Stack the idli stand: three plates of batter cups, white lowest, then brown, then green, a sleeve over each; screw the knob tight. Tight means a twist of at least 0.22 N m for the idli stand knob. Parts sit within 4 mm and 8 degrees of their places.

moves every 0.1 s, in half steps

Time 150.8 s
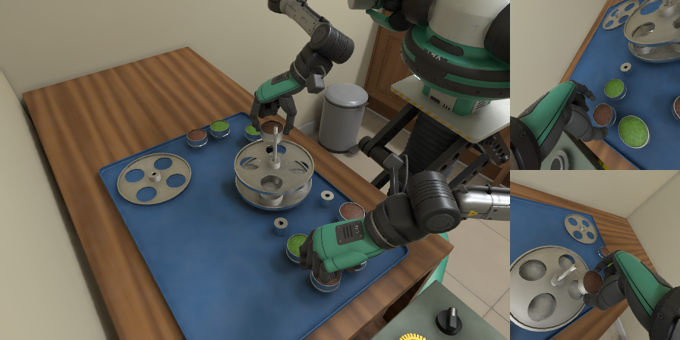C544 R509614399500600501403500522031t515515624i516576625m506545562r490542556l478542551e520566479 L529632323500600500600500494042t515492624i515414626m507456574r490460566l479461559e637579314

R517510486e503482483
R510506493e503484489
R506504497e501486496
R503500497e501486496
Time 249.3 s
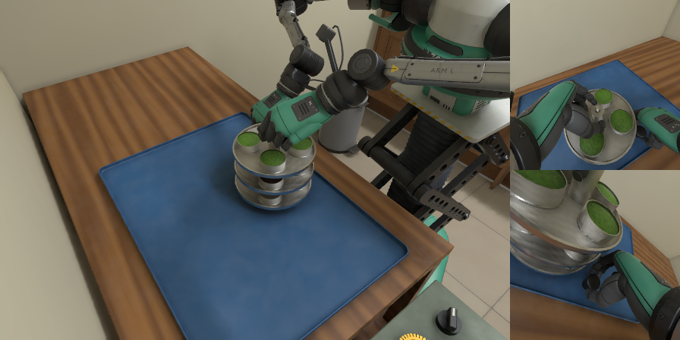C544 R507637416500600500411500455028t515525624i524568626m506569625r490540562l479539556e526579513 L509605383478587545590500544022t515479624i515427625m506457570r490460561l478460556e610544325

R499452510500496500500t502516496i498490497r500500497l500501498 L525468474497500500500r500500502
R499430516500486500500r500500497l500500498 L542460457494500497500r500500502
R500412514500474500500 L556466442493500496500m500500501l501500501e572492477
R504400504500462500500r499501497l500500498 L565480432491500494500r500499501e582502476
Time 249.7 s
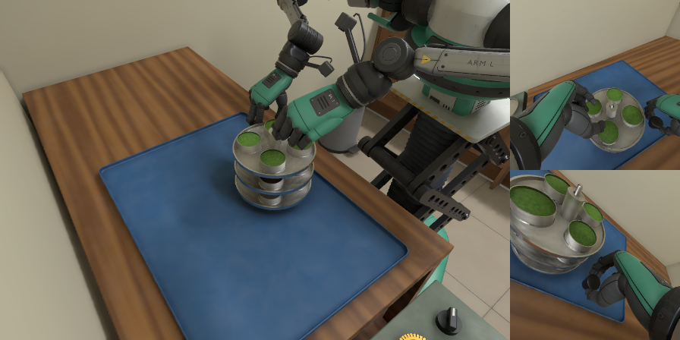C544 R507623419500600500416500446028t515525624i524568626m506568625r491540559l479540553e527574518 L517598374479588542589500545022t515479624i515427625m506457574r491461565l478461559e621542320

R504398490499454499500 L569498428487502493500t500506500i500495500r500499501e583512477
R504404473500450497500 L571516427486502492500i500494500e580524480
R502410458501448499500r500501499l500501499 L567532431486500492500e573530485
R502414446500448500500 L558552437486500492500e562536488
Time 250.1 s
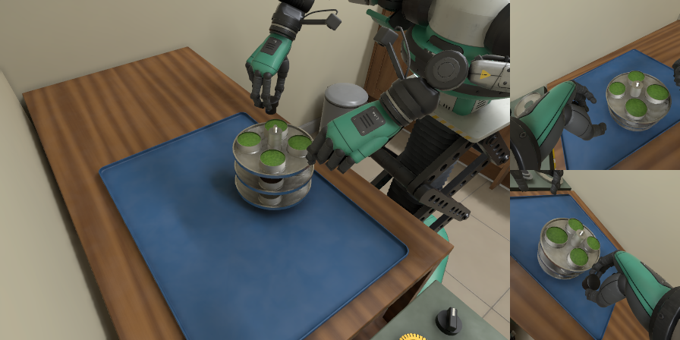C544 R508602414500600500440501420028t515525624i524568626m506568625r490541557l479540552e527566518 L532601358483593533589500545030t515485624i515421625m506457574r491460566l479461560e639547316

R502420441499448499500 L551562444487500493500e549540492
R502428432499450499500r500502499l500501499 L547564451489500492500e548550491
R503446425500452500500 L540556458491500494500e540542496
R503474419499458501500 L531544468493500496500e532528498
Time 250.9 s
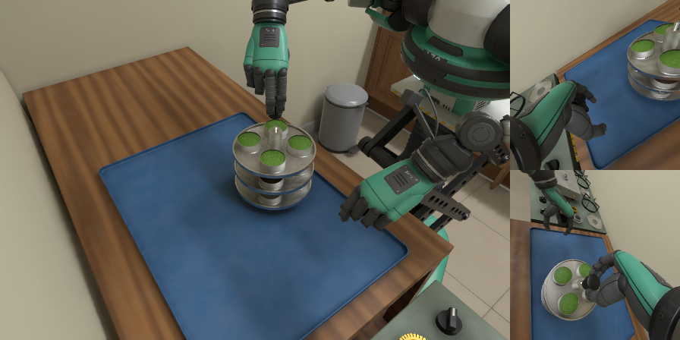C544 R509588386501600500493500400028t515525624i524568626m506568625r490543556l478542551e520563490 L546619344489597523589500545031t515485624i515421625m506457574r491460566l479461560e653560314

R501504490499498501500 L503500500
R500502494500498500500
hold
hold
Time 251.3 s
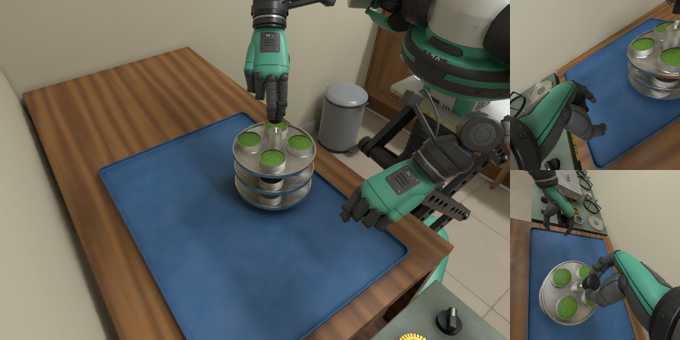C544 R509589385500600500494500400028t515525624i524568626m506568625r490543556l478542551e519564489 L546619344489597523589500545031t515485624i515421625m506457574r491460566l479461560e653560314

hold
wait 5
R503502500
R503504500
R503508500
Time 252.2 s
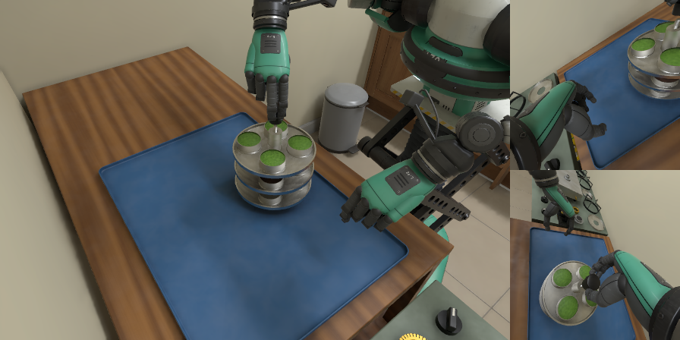C544 R509589385500600500494500400028t515525624i524568626m506568625r490543556l478542551e519564489 L546619344489597523589500545031t515485624i515421625m506457574r491460566l479461560e653560314

R501510499
R500510500
R500508500
R501506501
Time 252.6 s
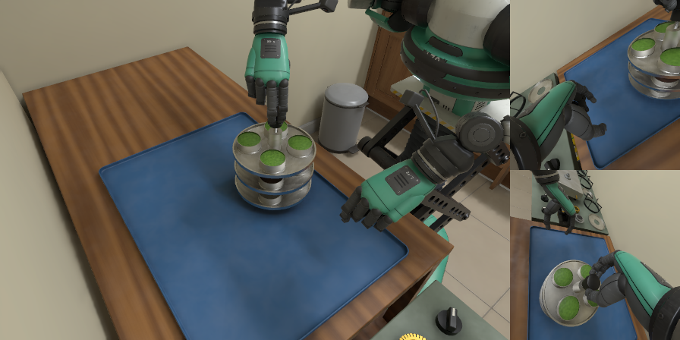C544 R509592385500600500494500400028t515525624i524568626m506568625r490543556l478542551e519565489 L546619344489597523589500545031t515485624i515421625m506457574r491460566l479461560e653560314

R501506501
R500508500e501496504
R500508500
R500508500
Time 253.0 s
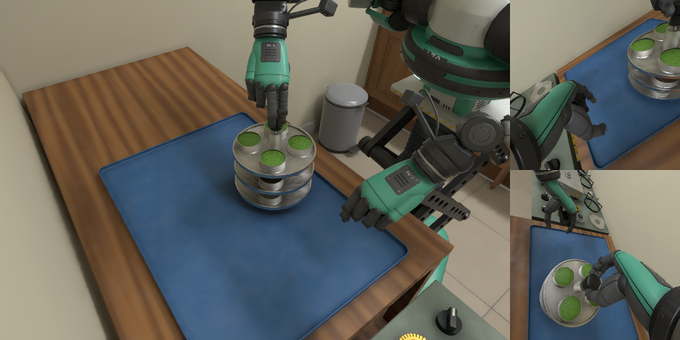C544 R509593385500600500494500400028t515525624i524568626m506568625r490543556l478542551e520565490 L546619344489597523589500545031t515485624i515421625m506457574r491460566l479461560e653560314

R501510501
R500506500
hold
hold
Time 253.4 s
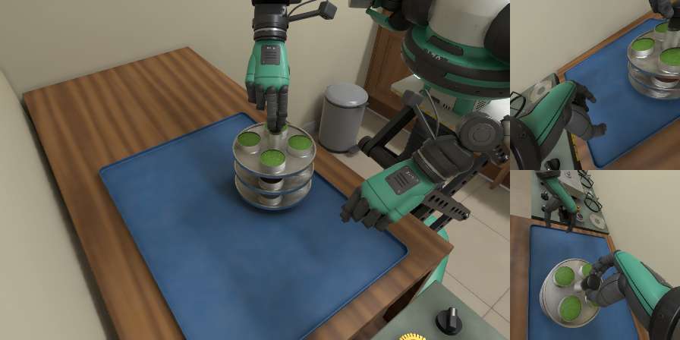C544 R509594385500600500494500400028t515525624i524568626m506568625r490543556l478542551e520565490 L546619344489597523589500545031t515485624i515421625m506457574r491460566l479461560e653560314

R501502501500524500500
R500502500500552500500
R500502500501574501500
R500502500503588500500
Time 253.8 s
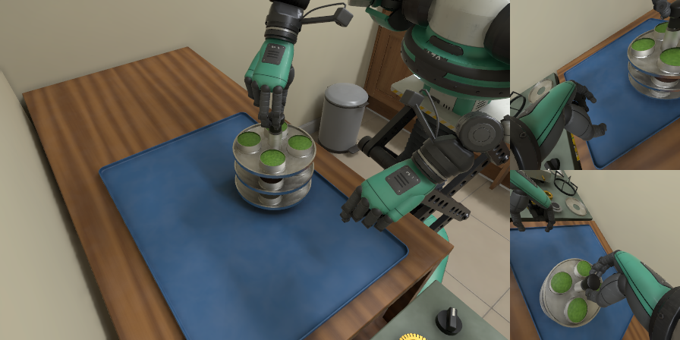C544 R509594385500600500454500411028t515525624i524568626m506568625r490543556l478542551e520563491 L546619344489597523589500545031t515485624i515421625m506457574r491460566l479461560e653560314

R500502500501596501500
R500502500501598501500e503468450
R500502500501596501500t504517496
R500502500501592501500t503513497i499493498m500495498
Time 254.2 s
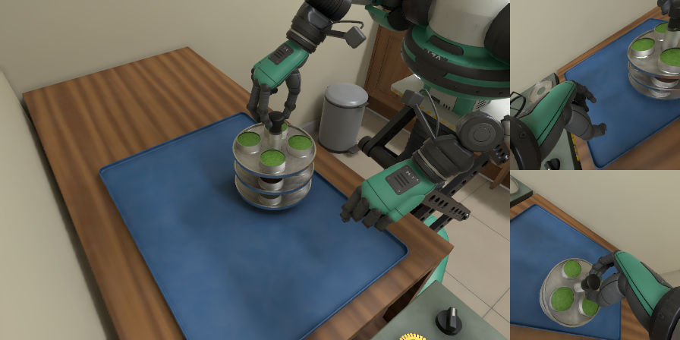C544 R509595385501600499407500462028t515525624i524567626m506568625r490543556l478542551e520557481 L546619344489597523589500545031t515485624i515421625m506457574r491460566l479461560e653560314

R500502500501576501500t501504499i500497499m500498499
R500502500501550501500t499500500i500501500m500501500e509488456
R500502500503498500500t499499500i500501500m500501500
R501500501501448499500
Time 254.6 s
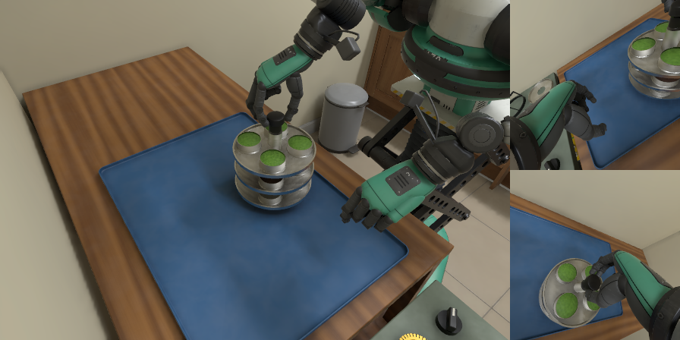C544 R509595384500600500401500486031t514523624i524569626m506569625r490543556l478542551e521555473 L546619343489597523589499545031t515485624i515421625m506457574r491460566l479461560e653560314

R501500501500410497500t500499500i500501500m500501500
R500500503499390499500t500496500i500505500m500505500e492522581
R500498503499384499500t500494500i500508500m500507500r500498504l500498504
R501496501497386500500t501496500i500506500m500505500r500499504l500499503
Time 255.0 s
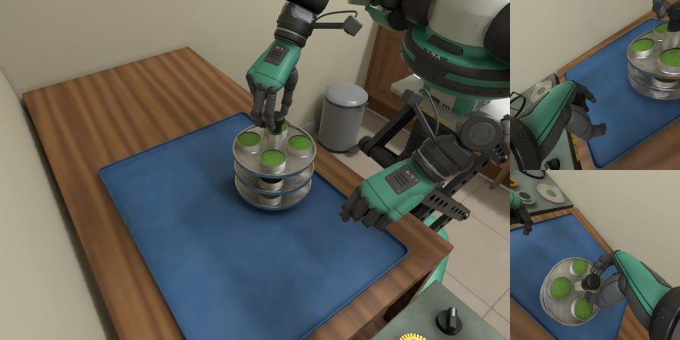C544 R509595385501600501445501416041t514519624i524575626m506575625r490542558l478541552e520560488 L546619344489597523589500545031t515485624i515421625m506457574r491460566l479461560e653560314

R500498500497392500500i500502500m500502500r500498507l501498506
R497498500497394497500
R499498499497392497500r500500504l500500503
R500498500497390497500r500500502l500500502
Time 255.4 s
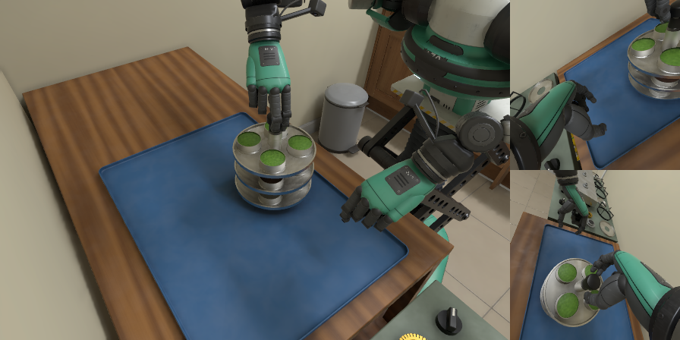C544 R509594385500600501522501402043t515518624i524576626m506576625r490541563l478540557e519567487 L546619344489597523589500545031t515485624i515421625m506457574r491460566l479461560e653560314

R500498500499386499500r500500502l500500502e504508421
R501498499499382499500
R501496499497392500500t500505500i500494500m500496500r500499502l501499502
R501498499499416499500t500511500i500489500m500490500
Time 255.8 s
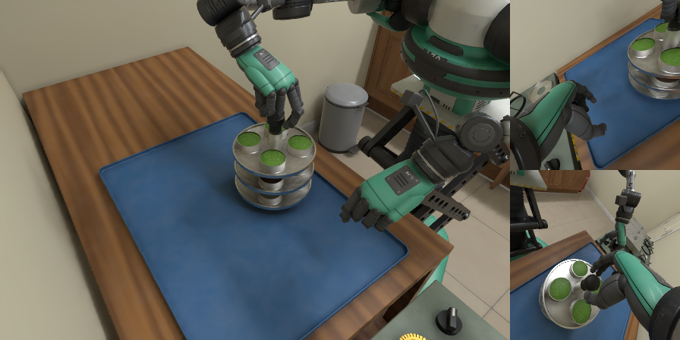C544 R509594385501600499585499448039t515520624i524573626m506574625r490540566l479539559e522567468 L546619343489597523589500545031t515485624i515421625m506457574r491460566l479461560e653560314

Rt500512500i500487500m500489500
R500500503501516501500t500511500i500494499m500489500
R500500503501564504500t499501499m500501500e479510574
R497502503503596503500t501507498i499495499m500498499r500501499l500501499
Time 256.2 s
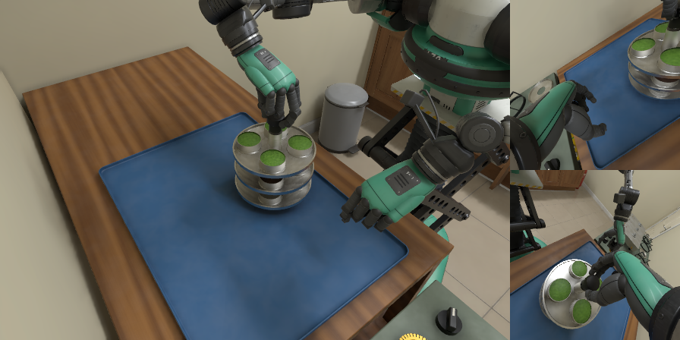C544 R509594385500600500573500432030t514523625i525567626m507569626r490540566l479539560e521567469 L546619344489597523589500545031t515485624i515421625m506457574r491460566l479461560e653560314

R499502501501612501500t503514496i498492498m499494497r500500497l500500498e484500606
R499500501499616501500t504518495i498489497m499490496l501500497
R499500501499612501500r500500497l501500497
R499500501499608501500t503517496r500500497
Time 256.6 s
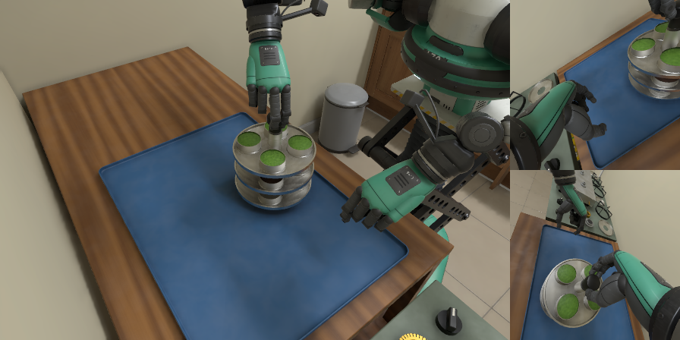C544 R509594385501600501500501400028t515524624i524567626m506568625r490540563l479539557e519566488 L546619343489597523589500545031t515485624i515421625m506457574r491460566l479461560e653560314

R499500501500608503500i498489497m500492497r500500497l500500497
R500500503501610501500r500500497e503458497
R501500501501612501500
R501500501500614503500r500500497l500501498 L500500500
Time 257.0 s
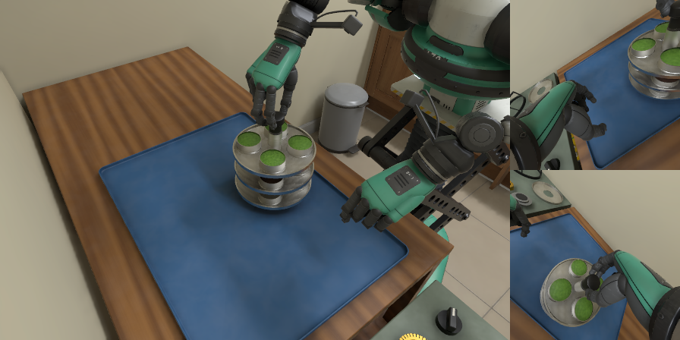C544 R509594385501600500427501431028t515525624i524567626m506568625r491540560l479539554e520558488 L546619343489597523589500545031t515485624i515421625m506457574r491460566l479461560e653560314

R501498501500612503500t502512497i499491498m500494498e509464425
R501498501503592503500t501504499i500497499m500498499r499500500l501500500
R501498501503560503500t500499500i500501500m500501500r500500502l500499501
R500498503501506501500t500499500i500502500m500501500
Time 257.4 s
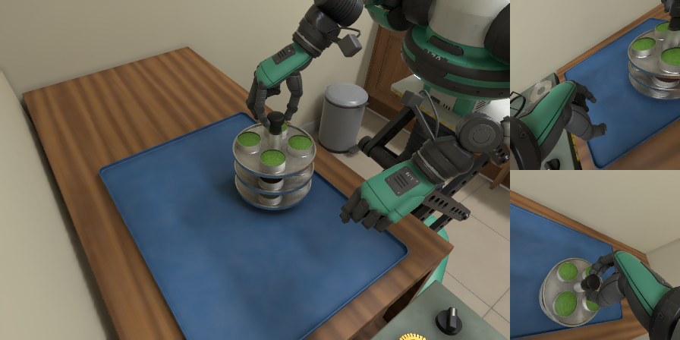C544 R509594384501600500402501480031t515523624i525568626m506570625r490540560l479539554e521553475 L546619343489597523589499545031t515485624i515421625m506457574r491460566l479461560e653560314

R500498503500452500500i499500500
R500500503499414499500t500499500i500501500m500501500
R501500501499394499500t500496500i500504500m500504500e493524574
R501500501499388499500t500495500i500508499m500507500r500500502l500500503
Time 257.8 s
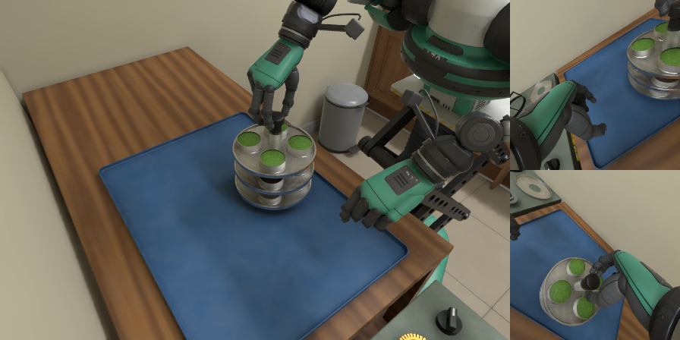C544 R509595385501600501426501432034t515522624i524571626m506571625r491540560l479539554e520557486 L546619344489597523589500545031t515485624i515421625m506457574r491460566l479461560e653560314

R500500500497392500500t500496500i499507499m500505500r500501504
R499498499497394500500i499503500m500502500l500500503
R499498499499394499500r499501503l500501503
R500500500497390497500i500498500r499500502l501500502
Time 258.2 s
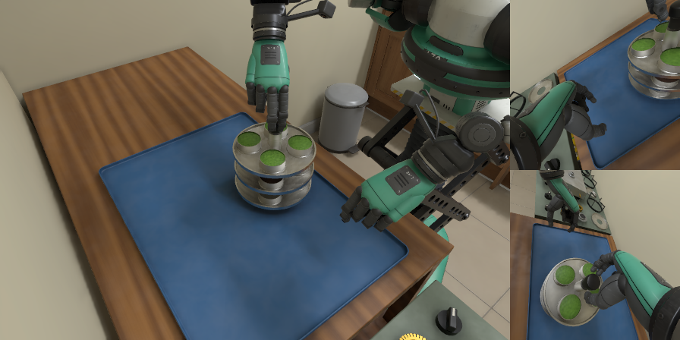C544 R509594385500600501497501400043t515518624i524577626m506576625r491541564l478539558e520564489 L546619343489597523589500545031t515485624i515421625m506457574r491460566l479461560e653560314

R500500500497386497500
R499500499499384499500r500499501l500500501e507508412
R501500499499384499500r500500501l500500501
R501498499499400499500t500506500i500494500m500494500
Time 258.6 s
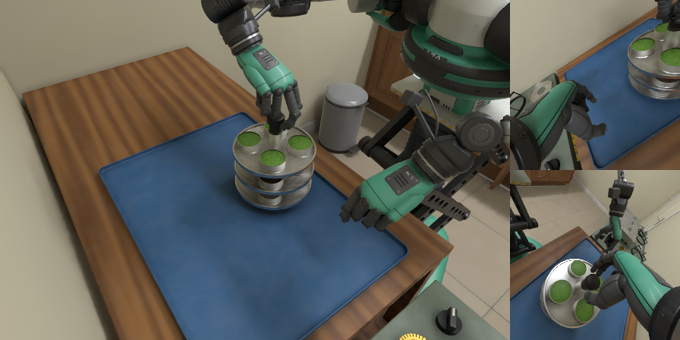C544 R509594385501600500573500432042t515518624i524575625m506575625r490540566l478539559e521567472 L546619343489597523589500545031t515485624i515421625m506457574r491460566l479461560e653560314

R503498500499424499500t500512500i500489500m500489500
R501498501499454501500i500489500m500488500
Rt500500499i500498500m500499500
R500500500501496501500t500505498m500501498r500500499l500500499
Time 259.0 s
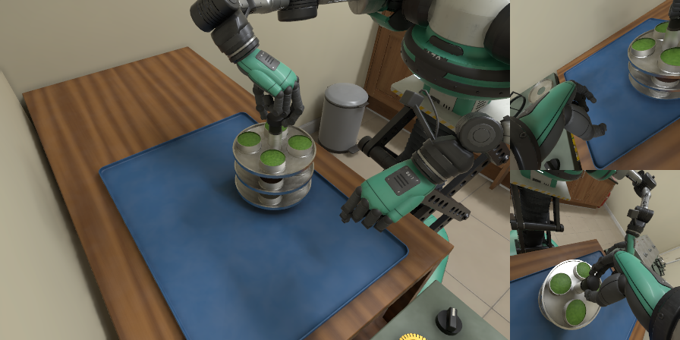C544 R509594385501600499593499463031t515522625i524568626m506568626r490540566l479539560e524566460 L546619343489597523589500545031t515485624i515421625m506457574r491460566l479461560e653560314

Rt500512497i499499499m500498498r500500497l501500497
R500500500501500501500t501517496i499495498m500494497
Rm500494498r500500497
R500498500501518501500t501516496i499492498m500492498r500500497l501501497
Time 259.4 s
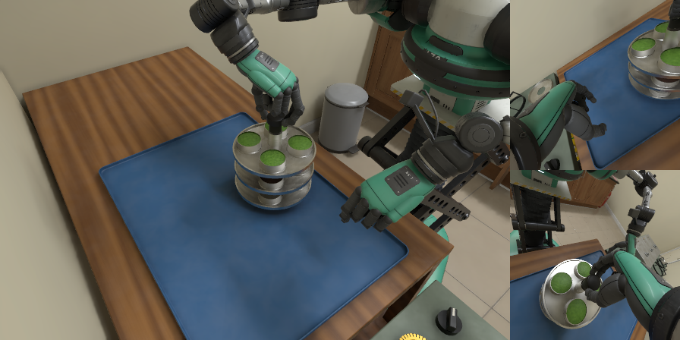C544 R509594385500600500593500462028t516525624i524568625m506568624r490540563l479539557e524565459 L546619343489597523589500545031t515485624i515421625m506457574r491460566l479461560e653560314

R500500500501548501500e481506557
R500500500499578501500r500500497
R500500500499600501500r500500497l500500498
R500500500500592500500
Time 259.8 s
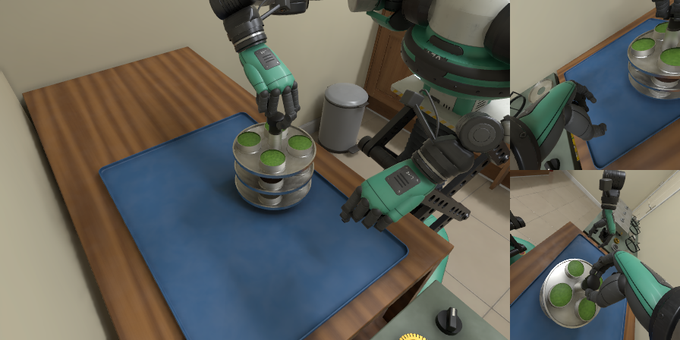C544 R509594385500600500563500422028t515525624i524568625m506568625r490540560l479540554e520568476 L546619344489597523589500545031t515485624i515421625m506457574r491460566l479461560e653560314

R500500500500564500500t500516496r500501497l500500498e494494558
R499500499500544500500
R499500499500538500500
R497500500500536500500t501516496r500501499l500501499
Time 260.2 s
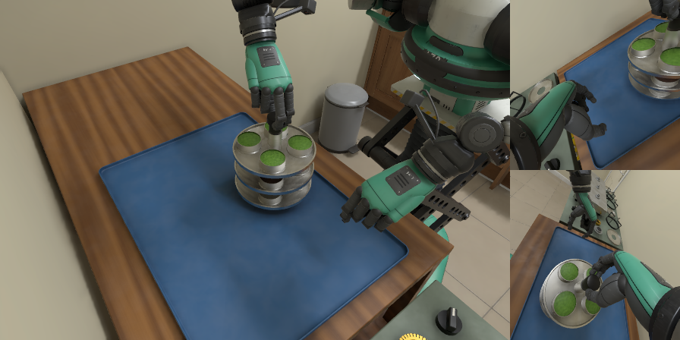C544 R509594385500600500527500404028t515524624i524567625m506568625r490541557l479540552e519567485 L546619343489597523589500545031t515485624i515421625m506457574r491460566l479461560e653560314

R497500500500536500500
R497500500501550501500
R497500500501576501500r499501499l500501499e503468528
R497500500501596501500
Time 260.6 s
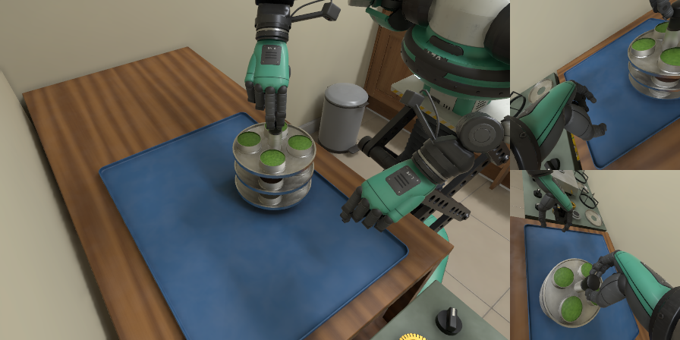C544 R509594385500600500479500402028t515524624i524567625m506568625r490542556l478541551e520563490 L546619343489597523589500545031t515485624i515421625m506457574r491460566l479461560e653560314

R497500500500604500500
R497500500500606500500
R497498500501610501500e505462443
R497498500501610501500t501512497i499495499m500494498
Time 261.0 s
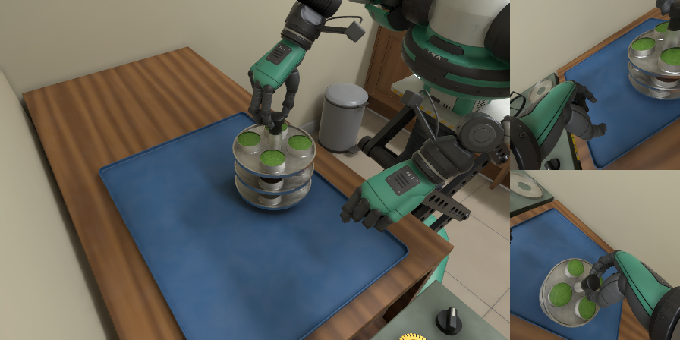C544 R509595384500600500415500447028t515524624i524567625m506568625r490542556l478542551e520555485 L546619343489597523589500545031t515485624i515421625m506457574r491460566l479461560e653560314

R499498501501592501500t500504499i500498499m500498499
R499498501501560501500t500499500i500501500m500501500
R499498501500504500500t500499500i500502500m500502500e501496496
R499498501499452499500t500501500i500501500m500501500e495502537
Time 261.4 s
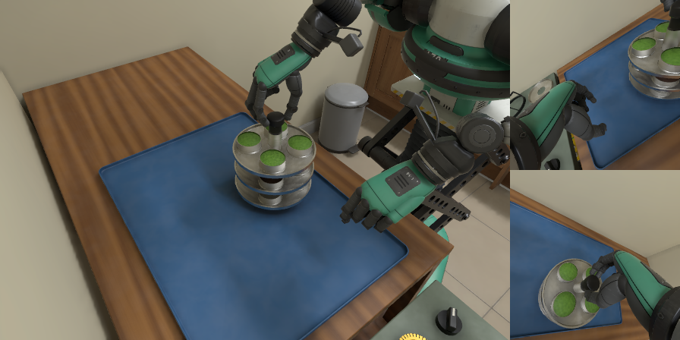C544 R509594384500600500405500470032t515521624i524568625m507569625r490542556l478542551e521553476 L546619343489597523590500545031t515485624i515421625m506457574r491460566l479461560e653560314

R500500503500414497500t500501500i500502500m500501500
R501502501500394497500t500497500i500504500m500504500
R501502501499388499500t499496500i500505501m500505501r500500503l500499504
R501500501497390497500i500505500m500505500r500499504l500499503e498530542
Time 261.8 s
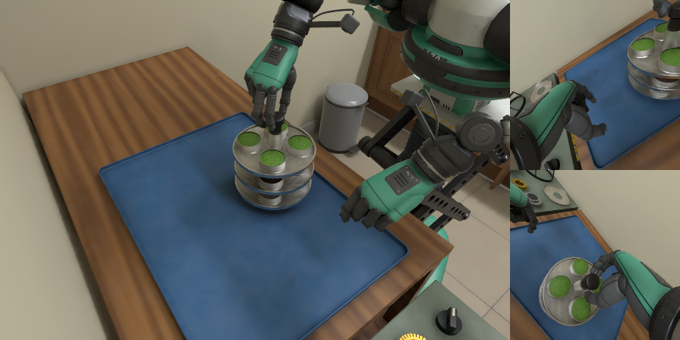C544 R509595385500600502451502413039t515519624i524573625m507573625r490542558l478541553e520558489 L546619344489597523589500545031t515485624i515421625m506457574r491460566l479461560e653560314

R501500499497394497500i500503500m500503500r500498507l501498506
R501498499496394499500r500500504l501499503
R501500499496392499500r500500504l500500503
R499500499497388497500r500500502l500500502
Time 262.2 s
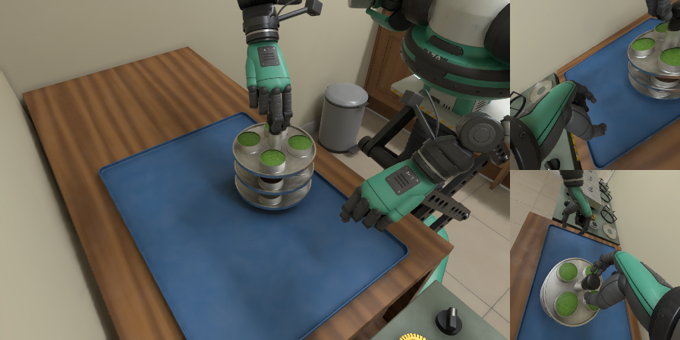C544 R509595385500600501518501402042t515518624i524575625m507575625r490541563l478540557e519565487 L546619343489597523589500545031t515485624i515421625m506457574r491460566l479461560e653560314

R499500499499384499500r500500502
R501500499499384499500t500501500r500499502l501499502e515498392
R503500500499400499500t500507500i500495500m500494500
R503498500499424499500t500512500i500489500m500489500
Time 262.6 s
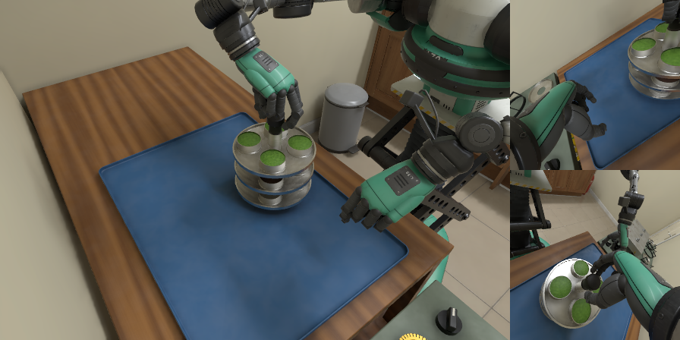C544 R509595385501600500587499451037t515521624i524573625m507573625r490540566l479539559e522566467 L546619343489597523589500545031t515485624i515421625m506457574r491460566l479461560e653560314

R501498501500472500500t500512500i500489500m500488500
R499498501501530501500t500502500i500498500m500499500
R499500501501574504500t501507498m499500499r500500499l500500499e477508584
R497502503501600504500t502514496i499499499m499497497r500500497l501500497
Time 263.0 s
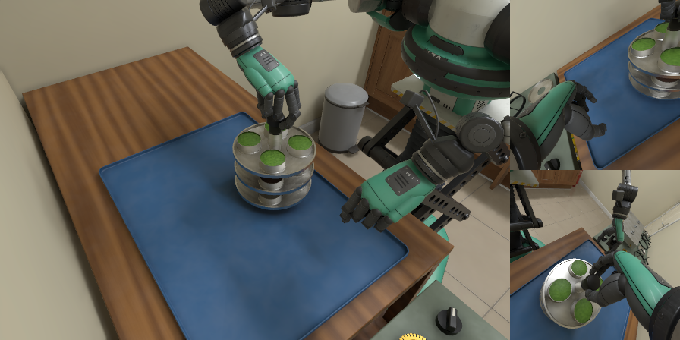C544 R509595385500600500577500436031t514523625i524569625m507570626r490540566l479539559e521567470 L546619343489597523589500545031t515485624i515421625m506457574r491460566l479461560e653560314

R499500501500592500500t502517495i499495498m499493497
R500500500499564499500t502514496i498493498r500500497e494494561
R501498499499546501500t502515496i498490498m500489497r500500497l501501497
R501498499499538501500t502510498i499493499m500492498
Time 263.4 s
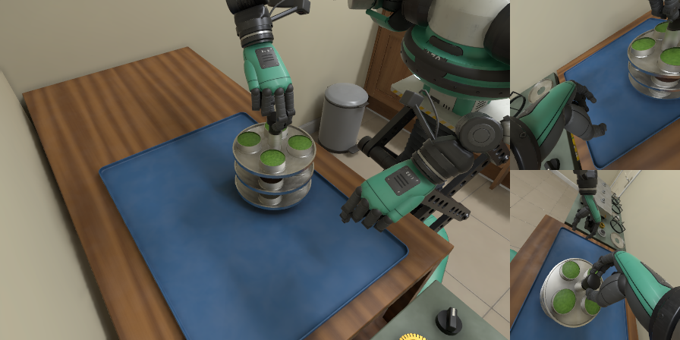C544 R509595385500600500534500406028t515526624i524569625m506569625r490540562l479539556e519566484 L546619344489597523589499545031t515485624i515421625m506457574r491460566l479461560e653560314

R500498500500536500500m500493499r500500497
R500498500500536500500t501512498r500501497l500500498
R500500500501548501500m500494498l500500498
R499500501501574501500
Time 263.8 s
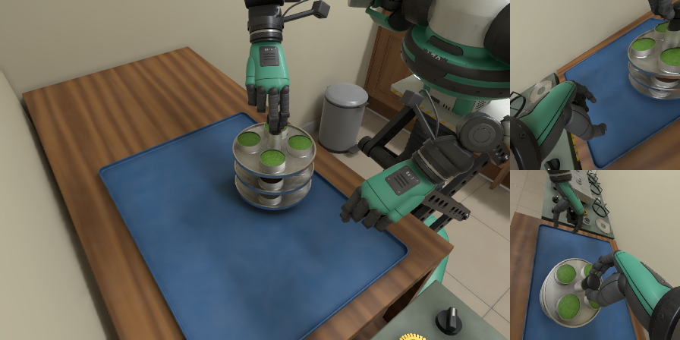C544 R509595385500600500498500400029t515525625i524568625m506569625r490541558l479540553e520564489 L546619343489597523589500545031t515485624i515421625m506457574r491460566l479461560e653560314

R499500501501594501500i499495499r500501498l500501499e505458518
R500500500501602501500t501513497i499494499l500501499
R500500500500606500500t501516496i499493498m500492497
R500500500500610500500t502517495i498491498r500501499l500501499
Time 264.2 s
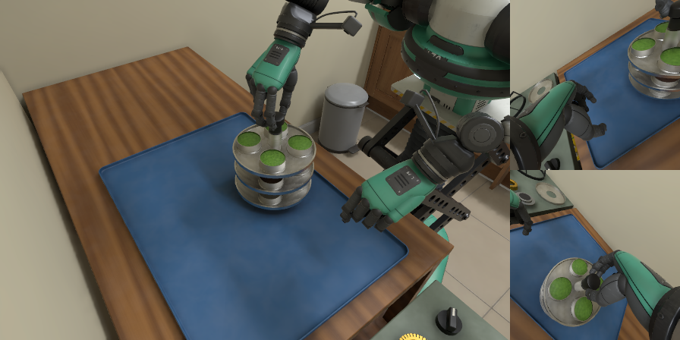C544 R509595385501600500429501429028t515525624i524569625m506569625r490542557l478541552e520556489 L546619343489597523589500545031t515485624i515421625m506457574r491460566l479461560e653560314

R499498499501612501500t501514497i499493499m500493498
R499498499500594503500t501505499i499498499m500497499e510474429
R499498501500564503500t500499500i500501500m500501500r500499500l500499501
R499498501500510500500i500502500m500502500
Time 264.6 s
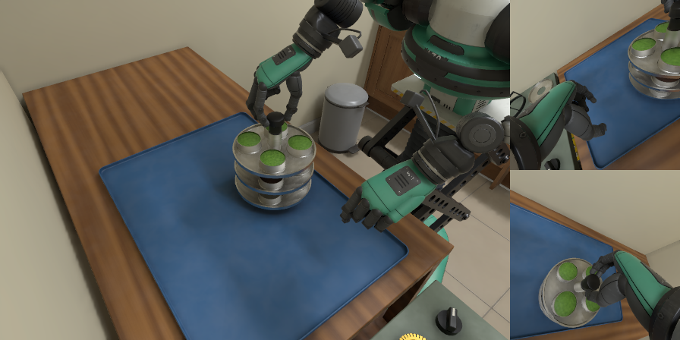C544 R509595385500600500402500479031t514523625i524569625m506569625r490542557l478541551e522551476 L546619343489597523589500545031t515485624i515421625m506457574r491460566l479461560e653559314

R499500501501456499500i500501500m500501500
R499500501500416497500t500501500i500501500m500501500e491516564
R500500503499396499500t500498500i500504500m500504500
R501500501499390499500t500494500i500506500m500505500r500499502l501500502
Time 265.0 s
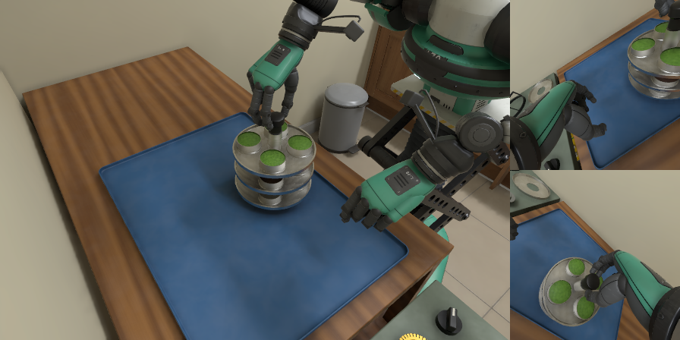C544 R509595385500600501426501433033t515522625i524571625m506571625r490541557l478540552e520554486 L546619344489597523589500545031t515485624i515421625m506457574r491460566l479461560e653560314

R500500500499390499500i500504500r500499506l501500503
R499498499497392497500t500497500l501499503
R499498499497394497500l500499505
R501498499497392497500r500500502l500499504e497530466
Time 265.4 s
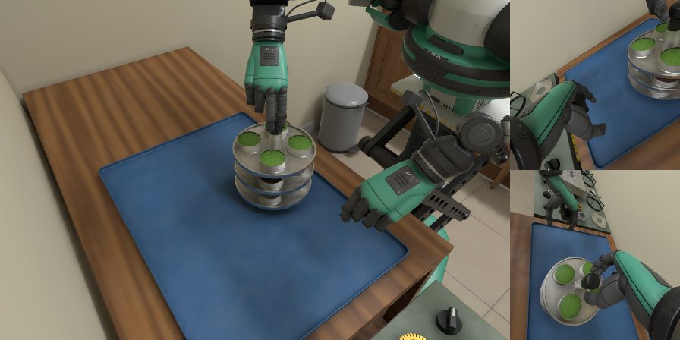C544 R509595385500600502496502400042t515518625i524575625m506575625r490540562l479539556e520563490 L546619343489597523589500545031t515485624i515421625m506457574r491460566l479461560e653560314

R501500499497388497500r500500502l500500504
R501500499497386497500r500500502
R501500499497384497500r500500502
R501498499499398499500t500507500i500495500m500495500r500500502e522490394
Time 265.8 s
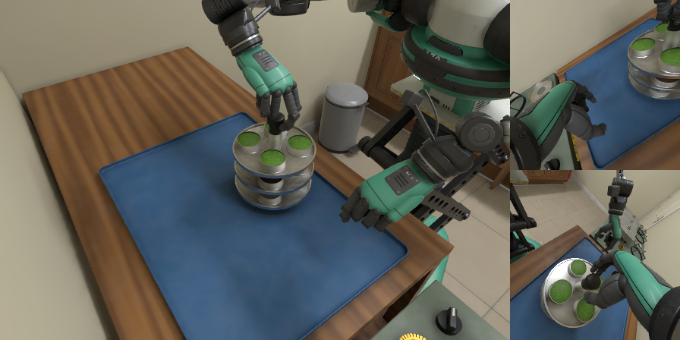C544 R509595385501600500578499438042t515518625i524575625m506575625r490540565l478539560e520567473 L546619343489597523589500545031t515485624i515421625m506457574r491460566l479461560e653560314

R501498499499422499500t500512500i500489500m500489500
R501498501499452501500t500513500i500488500m500488500
R501500501501478501500t500502499i499500500m500500499
R499500501501494501500t500509497i499500499m500500498r500500499l501500499
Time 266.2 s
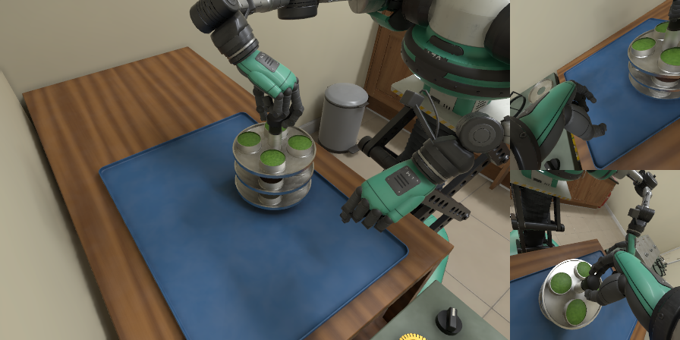C544 R509595385501600500593499464031t515523625i524569626m506569625r490540566l478539560e524564460 L546619343489597523589500545031t515485624i515421625m506457574r491460566l479461560e653560314

Rt501516495i499498498m500497497r500500497l501500497
Rt501518495i499494498m500494498
R503498500501516501500i499492498m500492498r500500497
R503498500501544501500r500500497l500500498
